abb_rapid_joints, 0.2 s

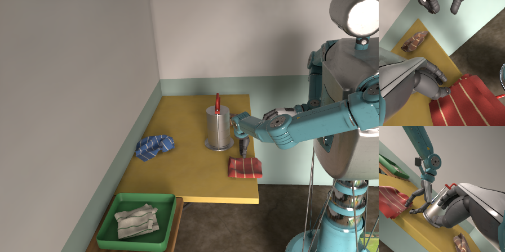R joints 2 70 -74 135 105 68 -68, 308 -232 121, 66 10 -74, 74 11 67, 30, tips 15 24 124, 21 68 125, 4 69 125. L joints 64 -14 -91 47 -105 51 152, 424 -156 20, 0 18 -98, -5 98 18, 18, tips 15 -30 125, 21 -63 125, 4 -64 125. Torso joints 346. Base. Camera 449 1076 865, 15 -86 -48, -99 -13 -8
T_ROB_R: MoveAbsJ [1.7,70.0,-73.9,134.9,105.1,68.1,-68.2], vmax, fine, tool0;
T_ROB_R: g_MoveTo 29.6;
T_ROB_R: Set_thumb [15.1,24.3,124.0];
T_ROB_R: Set_index [21.2,68.5,124.8];
T_ROB_R: Set_middle [4.3,69.1,125.1];
T_ROB_L: MoveAbsJ [64.2,-13.6,-90.7,47.4,-105.2,50.6,151.8], vmax, fine, tool0;
T_ROB_L: g_MoveTo 17.9;
T_ROB_L: Set_thumb [15.0,-30.4,124.7];
T_ROB_L: Set_index [21.3,-63.1,125.3];
T_ROB_L: Set_middle [3.9,-63.6,125.5];
Set_torso [346.4];
Set_base [0.0,0.0,0.0];

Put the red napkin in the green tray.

T_ROB_R: g_MoveTo 29.7;
T_ROB_R: Set_thumb [15.2,24.0,124.0];
T_ROB_R: Set_index [21.2,68.6,124.8];
T_ROB_R: Set_middle [4.4,68.8,125.1];
T_ROB_L: MoveAbsJ [63.4,-12.9,-89.6,48.1,-104.8,48.2,150.4], vmax, fine, tool0;
T_ROB_L: g_MoveTo 21.8;
T_ROB_L: Set_thumb [15.0,-29.1,124.6];
T_ROB_L: Set_index [21.3,-64.8,125.2];
T_ROB_L: Set_middle [3.9,-65.0,125.4];
Set_base [0.2,0.1,0.0];
